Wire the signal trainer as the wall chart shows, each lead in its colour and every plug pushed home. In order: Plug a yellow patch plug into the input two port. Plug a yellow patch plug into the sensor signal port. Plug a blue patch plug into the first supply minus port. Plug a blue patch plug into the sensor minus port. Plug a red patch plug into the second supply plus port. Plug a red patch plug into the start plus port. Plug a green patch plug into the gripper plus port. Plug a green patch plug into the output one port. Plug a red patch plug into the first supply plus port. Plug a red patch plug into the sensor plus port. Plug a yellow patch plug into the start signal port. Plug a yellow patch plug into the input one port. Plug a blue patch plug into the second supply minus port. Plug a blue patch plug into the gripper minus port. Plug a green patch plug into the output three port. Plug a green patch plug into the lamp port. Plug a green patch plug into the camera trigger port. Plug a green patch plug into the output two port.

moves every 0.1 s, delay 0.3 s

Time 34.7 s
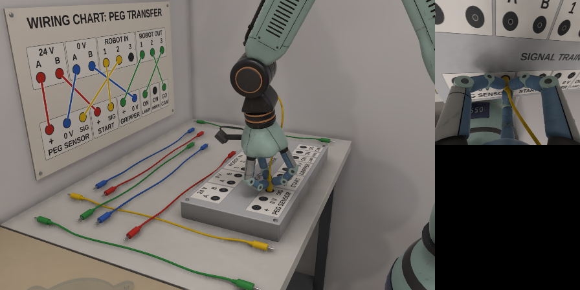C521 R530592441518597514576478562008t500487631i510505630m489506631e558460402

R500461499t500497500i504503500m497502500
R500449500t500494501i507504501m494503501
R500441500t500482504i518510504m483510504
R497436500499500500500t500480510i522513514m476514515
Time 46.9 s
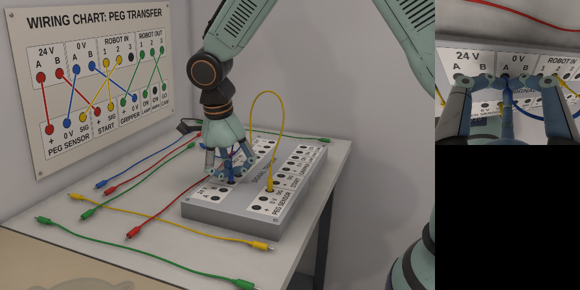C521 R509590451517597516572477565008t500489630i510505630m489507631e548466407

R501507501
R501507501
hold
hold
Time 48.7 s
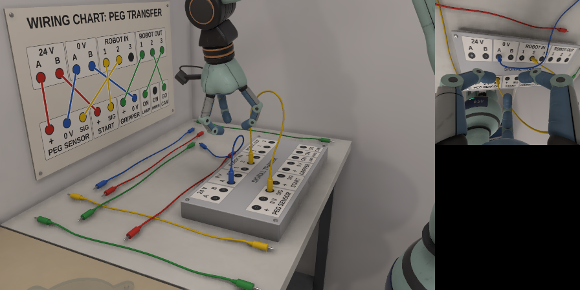C521 R509560451515598516575479563053t500467638i529517640m468519641e561458399

R491504558502526516500t500507492i497498494m503498494
R491517559502527516500t500513489i491495492m509495492
R491523559502527517500i490494494m510494494
R491524558502527517500i490495497m510494497
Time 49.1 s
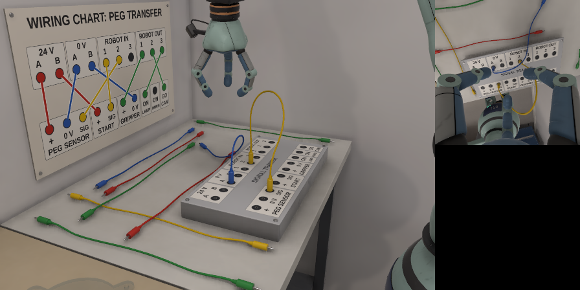C521 R506546468500599514594496534060t500461642i532519639m467519640e565456400

R491525558503527517500i495497499m506497499
R491526556503526516500t500502500i496498500m505497500
R490529554503526516500t500503500
R489534553503527517500t500504500i498499500
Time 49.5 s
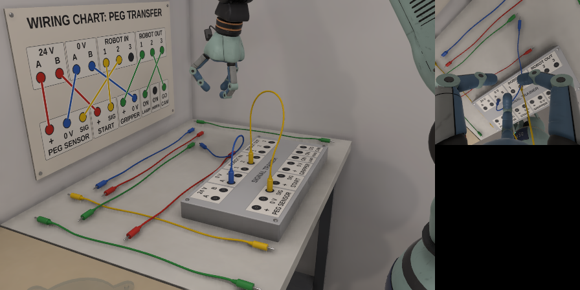C521 R501555493482597519598519493035t500473633i521513633m478512633e560463414

R489541547503527518500t500504500
R489547540503527517500
R489551531502525515500
R488551523502520513500
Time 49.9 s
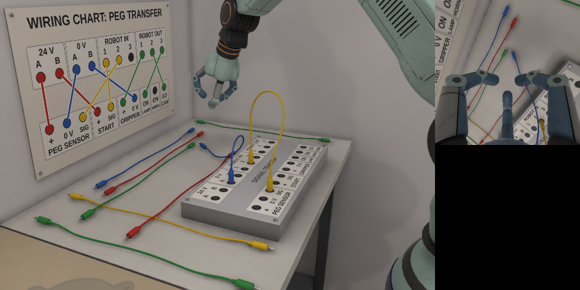C521 R495571519468589533577545454028t500477633i519511633m482510633e554476432

R490543515502511508500
R493533509
R495524505501501500500
R497517503
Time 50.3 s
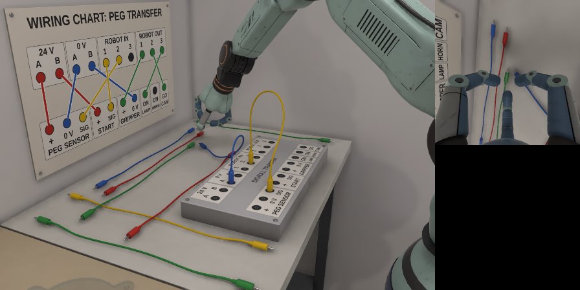C521 R490591531464582544552557436026t500478633i519511633m482510633e549490442

R498509502
R499505501
hold
hold
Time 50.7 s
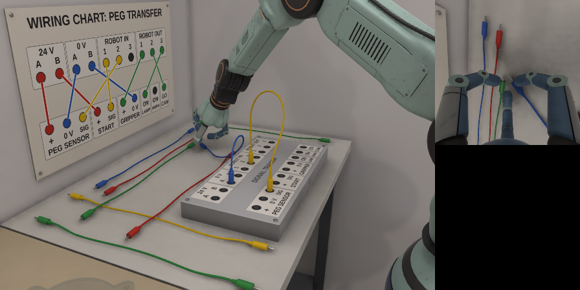C521 R489598532465582545551557436026t500478633i519511633m482510633e547495444

hold
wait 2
R502503492t500500499i498499499m502499498
R504507485t500503498i495497497m506497497
R503510488t500501499i498499499m502499499
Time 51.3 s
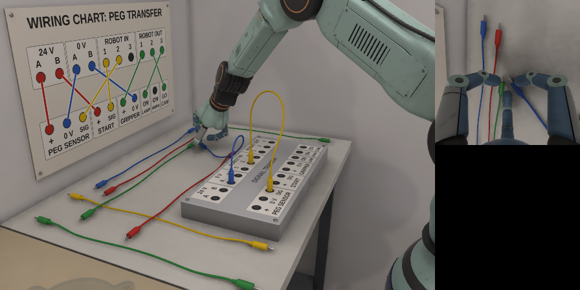C521 R489599533465582545551557436026t500478633i519511633m482510633e546496445

R501512496t500504499i495497498m505497498
R500511500t500500501i500500501m500500501
R500507501t500503499i496497498m504498498
R500504500t500499501i503502502m496503502
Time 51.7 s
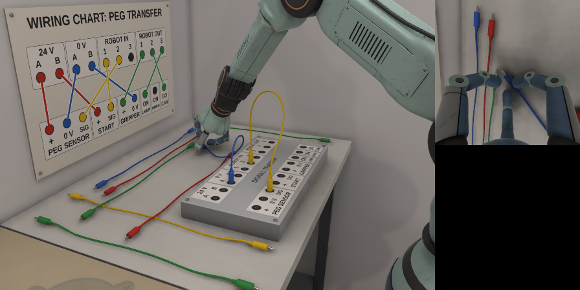C521 R490602528464582545551558436020t500480631i515509631m485509631e546494443

Ri503503503m496504503
Ri504504504m495505504
Rt500505501i498500503m502501503
Ri497499502m503500502
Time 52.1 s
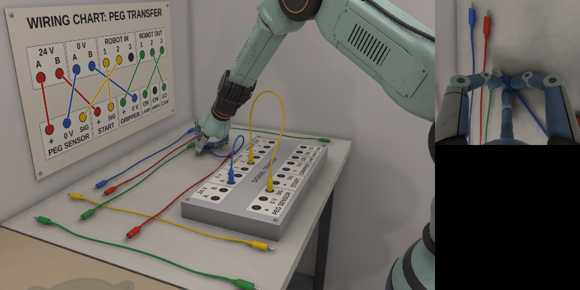C521 R490604528464582545551558436016t500482631i514507630m487506630e545496444

Rt500505500i496499501
Rt500505500i495499500m505500500
Rt500501499i497500498m503500498
Rt500502498i495499496m505499497
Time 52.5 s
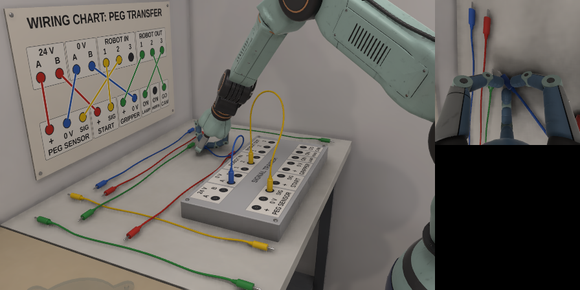C521 R490604528465582545551557436012t500486633i513506633m487505633e546496444

R499501501
R499497501
R500490500t500502499i494498496m505499496
R503482497t500502499m506499496
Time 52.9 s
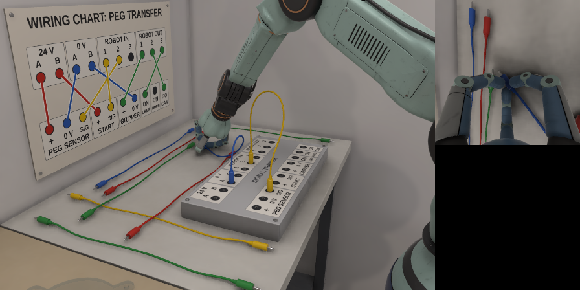C521 R490604528465582545551557436010t500487631i512505632m488505632e546496444

R505478495t500502499i493498495m507498496
R504477494t500502499i492497495m508498496
R503482496t500502499i491497494m508498495
R502492498t500502499m509497494
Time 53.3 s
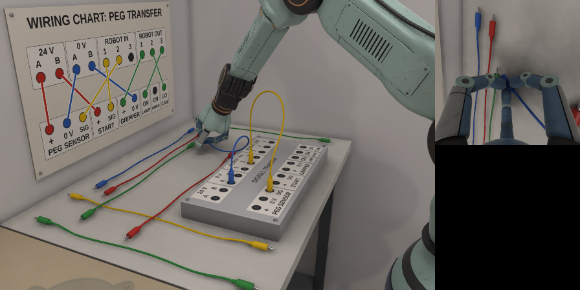C521 R490598527464582545551558436009t500489630i512505632m488505632e547493443

Rt500502499i490497494m510497494
Rt500503499i490497493m511497493
Ri489497493m511497492
Rt500502499
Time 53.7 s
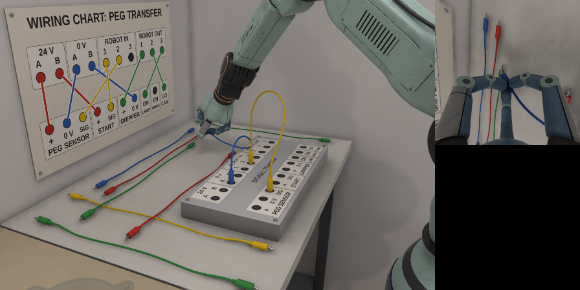C521 R492592526464582545551558436008t500490630i512505632m488504632e549487440

hold
Rm512497492
hold
R499495500500498500500t500501500i491497494m511498493
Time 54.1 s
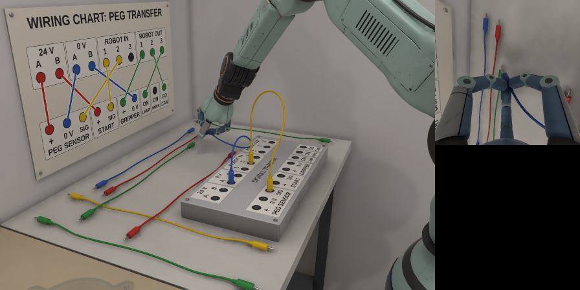C521 R492593526465582545551557436007t500491629i511505632m488504632e549487440

R499484500500497498500i491498494m510499493
R500470500500493494500t500500501i491498495
R500456500500487490500i492498495
R500447499500483486500m510499494
R501440497500481483500
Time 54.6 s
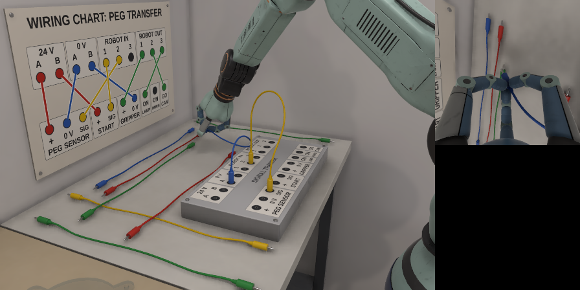C521 R491590526464582544553557437007t500490630i511505632m488504632e549486439

R503441488500480482500i492499495
R506446474500479482500
R509459460500480482500
R512474448500479482500
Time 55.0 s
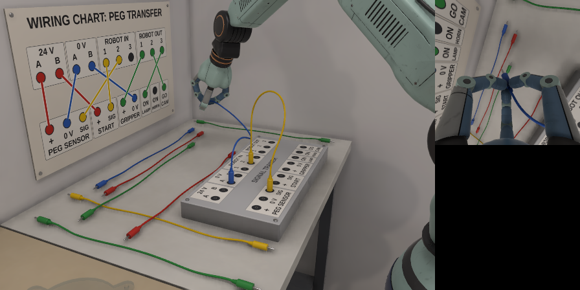C521 R492568525471588537576544453007t500490630i511505632m488505632e552479434

R513489441500479482500
R514497439500480482500
R515500438499480482500i492499496m509498494
R515501437499479482500
